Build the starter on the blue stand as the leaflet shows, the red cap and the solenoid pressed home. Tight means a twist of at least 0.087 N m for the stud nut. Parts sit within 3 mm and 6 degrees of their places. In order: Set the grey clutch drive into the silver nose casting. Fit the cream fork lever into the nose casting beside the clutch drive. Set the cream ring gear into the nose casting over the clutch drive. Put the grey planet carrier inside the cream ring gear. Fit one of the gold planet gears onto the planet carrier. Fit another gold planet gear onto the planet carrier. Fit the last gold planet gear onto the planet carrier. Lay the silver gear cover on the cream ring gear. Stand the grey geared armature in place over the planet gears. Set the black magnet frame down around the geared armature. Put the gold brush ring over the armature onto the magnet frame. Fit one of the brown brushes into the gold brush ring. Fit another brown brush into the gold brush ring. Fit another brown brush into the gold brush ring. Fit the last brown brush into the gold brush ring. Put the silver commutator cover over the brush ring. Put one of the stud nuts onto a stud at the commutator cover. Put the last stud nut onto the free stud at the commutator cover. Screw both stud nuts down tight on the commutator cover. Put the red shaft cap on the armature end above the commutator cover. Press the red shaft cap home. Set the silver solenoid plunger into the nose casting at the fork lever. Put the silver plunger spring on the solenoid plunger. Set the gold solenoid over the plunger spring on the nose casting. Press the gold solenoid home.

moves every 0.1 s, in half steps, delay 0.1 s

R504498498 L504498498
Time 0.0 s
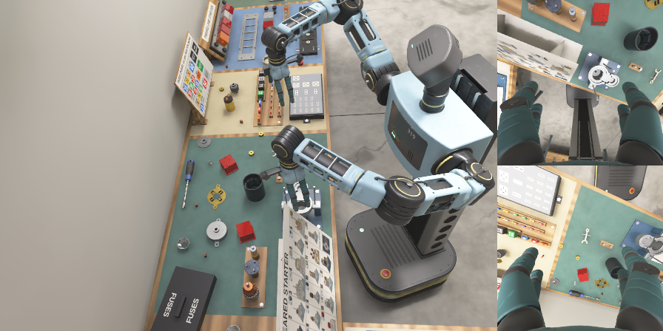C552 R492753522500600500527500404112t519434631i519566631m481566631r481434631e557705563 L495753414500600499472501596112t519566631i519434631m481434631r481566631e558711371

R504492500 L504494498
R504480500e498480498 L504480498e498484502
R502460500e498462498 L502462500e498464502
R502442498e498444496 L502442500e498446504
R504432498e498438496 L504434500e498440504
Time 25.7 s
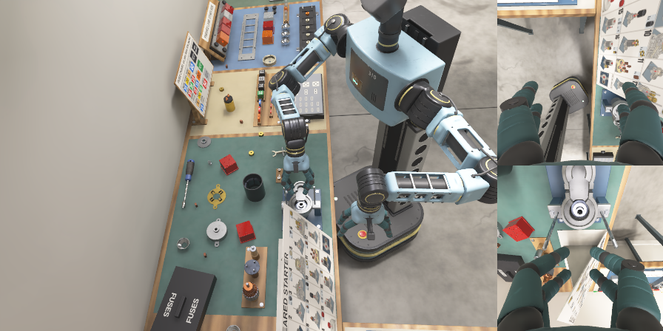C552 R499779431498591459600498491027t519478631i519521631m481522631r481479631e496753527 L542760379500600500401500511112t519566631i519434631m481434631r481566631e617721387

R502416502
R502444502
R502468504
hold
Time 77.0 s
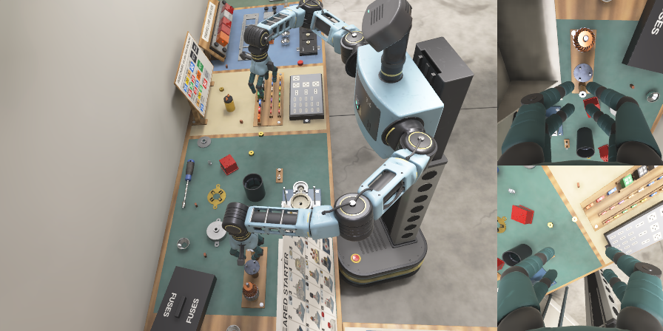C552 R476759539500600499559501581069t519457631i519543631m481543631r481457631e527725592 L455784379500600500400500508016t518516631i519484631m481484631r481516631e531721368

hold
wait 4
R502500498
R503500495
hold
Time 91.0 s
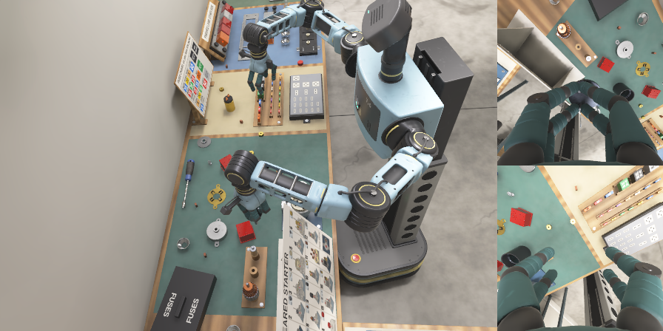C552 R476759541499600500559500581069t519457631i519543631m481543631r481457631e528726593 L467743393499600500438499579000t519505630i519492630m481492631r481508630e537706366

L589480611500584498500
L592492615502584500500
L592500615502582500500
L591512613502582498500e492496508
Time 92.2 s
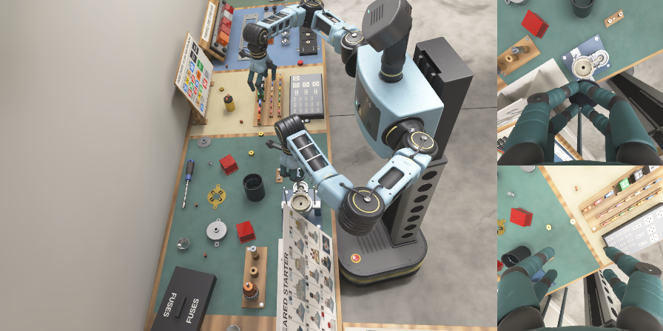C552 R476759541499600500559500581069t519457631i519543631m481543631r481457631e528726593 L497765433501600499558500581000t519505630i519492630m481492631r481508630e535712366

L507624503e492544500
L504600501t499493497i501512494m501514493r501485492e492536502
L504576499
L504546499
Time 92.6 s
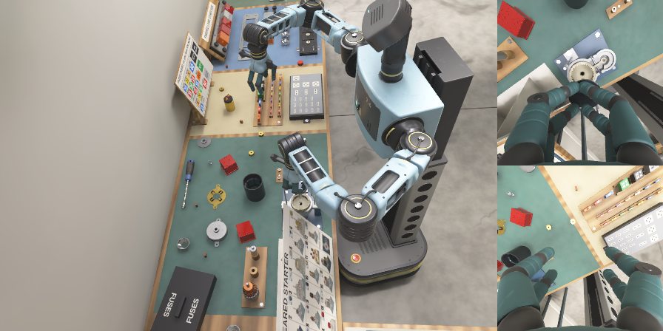C552 R476759541499600500559500581069t519457631i519543631m481543631r481457631e528725593 L498784434501600499561500579000t519505630i519492630m481492631r481508630e533720366

Li501512494m501514493r501486493
hold
hold
hold
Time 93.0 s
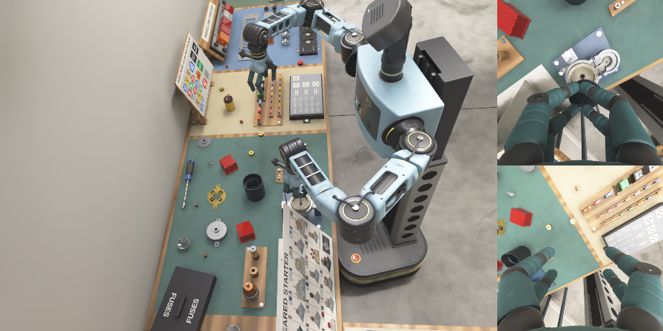C552 R476759541499600500559500581069t519457631i519543631m481543631r481457631e528725593 L498788433501600500561500579000t519505630i519492630m481492631r481508630e533722366

hold
hold
L502498498
L500500498
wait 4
L502500500
L502504500
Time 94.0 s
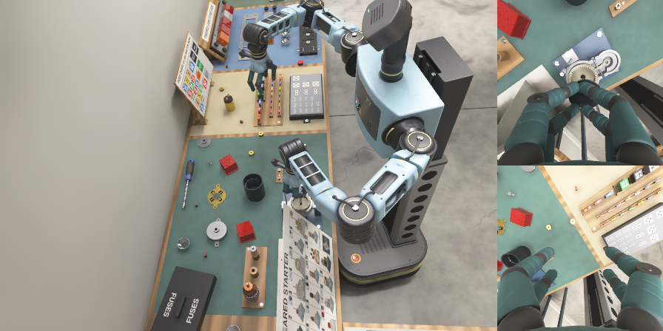C552 R476759541499600500559500581069t519457631i519543631m481543631r481457631e528725593 L498789433501600500561500579000t519505630i519492630m481492631r481508630e533723366

L502510498500498500500
L502512498
L502514498502498500500
L502514500
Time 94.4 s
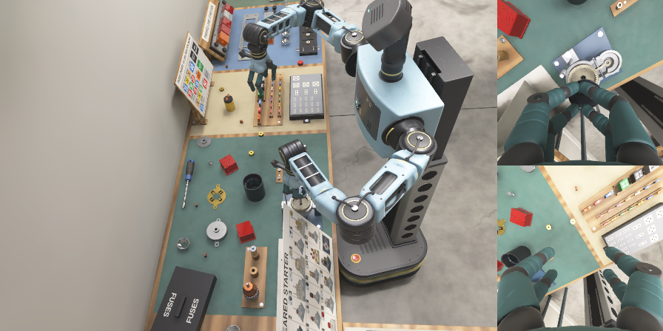C552 R476759541499600500559500581069t519457631i519543631m481543631r481457631e528725593 L498790433501600500561500579000t519505630i519492630m481492631r481508630e532723366

L502514500
L502514500
L502514500i501512494m501514493r501486492
L502514500i501512494m501514493r501485492
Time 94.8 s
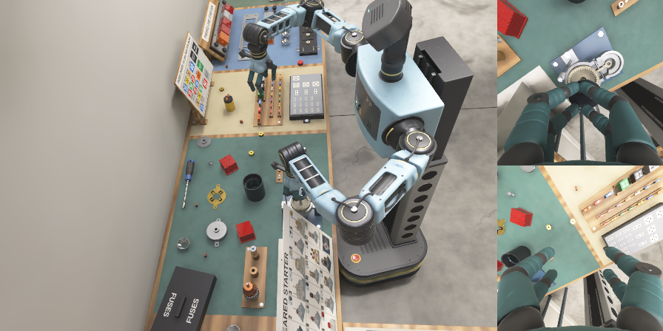C552 R476759541499600500559500581069t519457631i519543631m481543631r481457631e528725593 L498793433501600500560499580000t519505630i519492630m481492631r481508630e532724366

L502514500i501512494m501514493r501485492
L502514500i501512495m501514493r501485493
L504514499
L502514500
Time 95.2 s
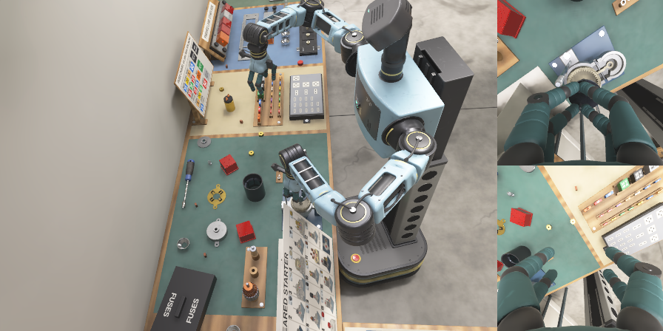C552 R476759541499600500559500581069t519457631i519543631m481543631r481457631e528725593 L497795433501600500560499580000t519505631i519492630m481492630r481508630e532726367

L502514500
L502514500
L502514500
L502514500
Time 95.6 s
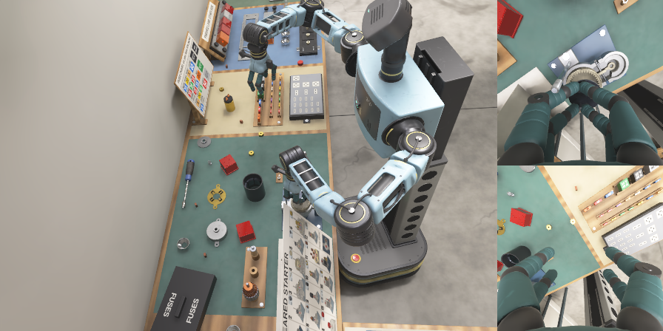C552 R476759541499600500559500581069t519457631i519543631m481543631r481457631e528725593 L497798433501600500560499580000t519505631i519492631m481492630r481508630e532727367

L502514500
L502514500
L502514500
L502514500
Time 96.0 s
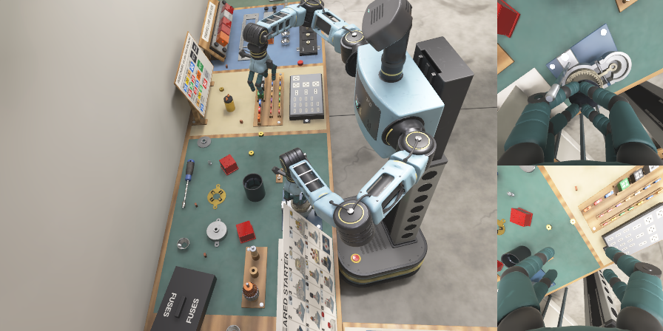C552 R476759541499600500559500581069t519457631i519543631m481543631r481457631e528725593 L498800434502600500560499580000t519505631i519492631m481492630r481508630e532728367

L502514500
L502514500t499493497i501512494m501514493r501485492
L504514499
L504514499i501512494m501514493r501485492
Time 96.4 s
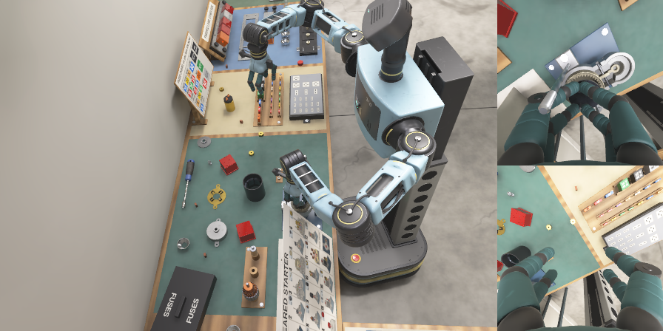C552 R476759541499600500559500581069t519457631i519543631m481543631r481457631e528725593 L497803434501600500560499580000t518505631i519492631m481492630r481508630e531729367

L502514500i501512494m501514493r501485492
L502514500i501512494m501514493r501485492
L502514500i501512494m501514493r501485492
L502514500i501512494m501514493r501485492
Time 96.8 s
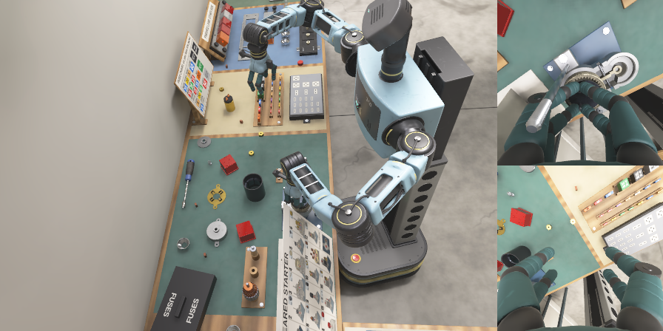C552 R476759541499600500559500581069t519457631i519543631m481543631r481457631e528725593 L498805434501600500561499580000t518505631i519492630m481492630r481508630e531730368

L502512500i501511495m501514494r501485493
Li501511495m501514494r501485493
Li501511495m501514494r501485493
Li501511495m501514493r501485492
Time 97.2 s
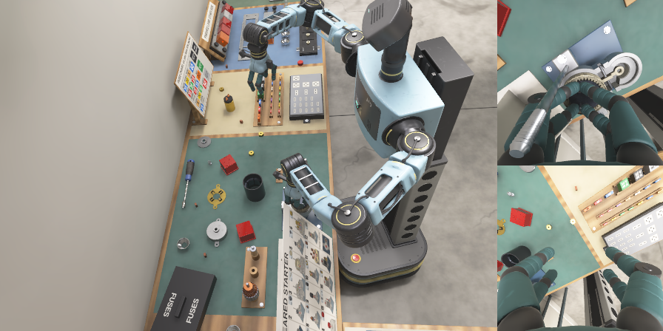C552 R476759541499600500559500581069t519457631i519543631m481543631r481457631e528725593 L498807434501600500561499580000t518505631i519492630m481492631r481508630e531731368

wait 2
Lt500496499i501506498m501507497r501492497
Lt500499500i500499500m500500501r500500501
Lt500502500i500498500m500498500r500502500
Lt500504500i500495500m500496500r500504500
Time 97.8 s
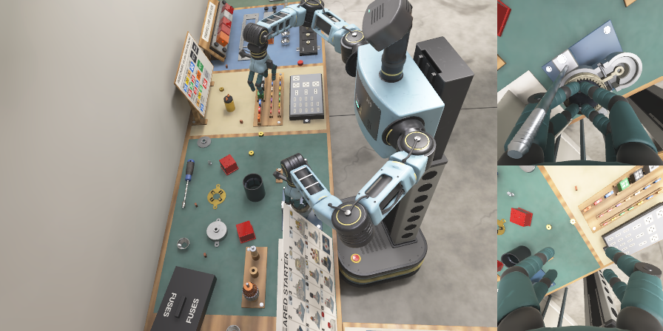C552 R476759541499600500559500581069t519457631i519543631m481543631r481457631e528725593 L498807434501600500561499580000t519506631i519492630m481491631r481509631e531731368

Lt500504499
hold
Li500496501m500497500r500500499
Li500495501
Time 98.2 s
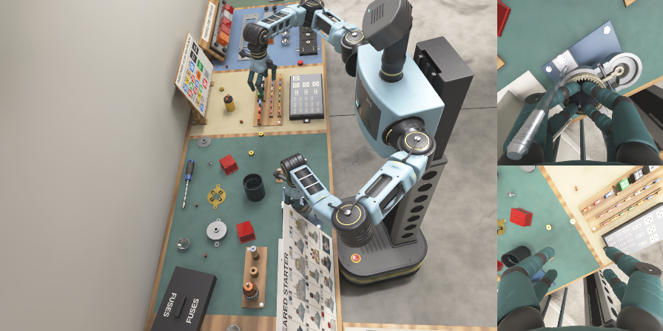C552 R476759541499600500559500581069t519457631i519543631m481543631r481457631e528725593 L498807434501600500561499580003t519510631i519491629m481488631r481512631e531731368

L502492498
L502476498i500495502r500499500
L502448498t500501500
L502418500t500502501i500500501m500501501r500500501
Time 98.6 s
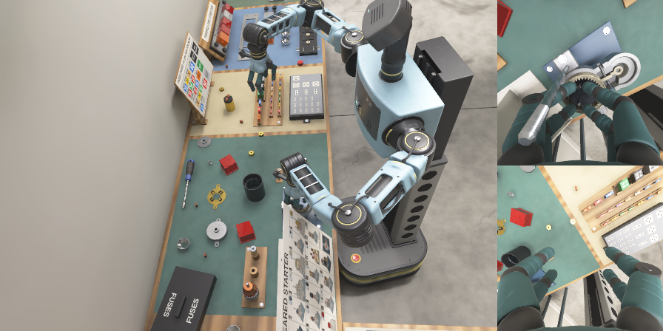C552 R476759541500600500559500581069t519457631i519543631m481543631r481457631e528725593 L497804434501600500560499580008t519511630i519486631m481486631r481511630e531730367

Re498502498 L504392499m500501500r500501500e506450492
L504372499m500501500r500501501e507440496
Re498506498 L504366499
L502368500
